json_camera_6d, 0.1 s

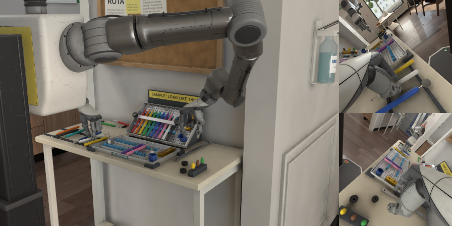R 78 78 1409, 1 97 25, -80 -14 58, 22, tips 14 25 134, 17 78 135, 7 47 80, -11 44 71. L -343 106 1696, 7 98 20, -78 -8 63, 0, tips 16 -38 134, 18 -61 136, 7 -47 76, -11 -44 68. Camera 545, -1 -97 -25
{"right": {"position": [0.078, 0.078, 1.409], "rotation": [-0.595, 0.205, -0.777, -0.804, -0.139, 0.579], "gripper": 0.022, "thumb": [0.014, 0.025, 0.134], "index": [0.017, 0.078, 0.135], "middle": [0.007, 0.047, 0.080], "ring": [-0.011, 0.044, 0.071]}, "left": {"position": [-0.343, 0.106, 1.696], "rotation": [-0.628, 0.199, -0.752, -0.775, -0.079, 0.627], "gripper": 0.000, "thumb": [0.016, -0.038, 0.134], "index": [0.018, -0.061, 0.136], "middle": [0.007, -0.047, 0.076], "ring": [-0.011, -0.044, 0.068]}}

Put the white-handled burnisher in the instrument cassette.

{"right": {"position": [0.078, 0.078, 1.409], "rotation": [-0.595, 0.205, -0.777, -0.804, -0.139, 0.578], "gripper": 0.021, "thumb": [0.015, 0.024, 0.134], "index": [0.017, 0.077, 0.135], "middle": [0.007, 0.047, 0.079], "ring": [-0.011, 0.043, 0.070]}, "left": {"position": [-0.342, 0.088, 1.690], "rotation": [-0.628, 0.199, -0.752, -0.775, -0.079, 0.626], "gripper": 0.000, "thumb": [0.017, -0.050, 0.131], "index": [0.019, -0.050, 0.132], "middle": [0.007, -0.047, 0.074], "ring": [-0.011, -0.043, 0.066]}}
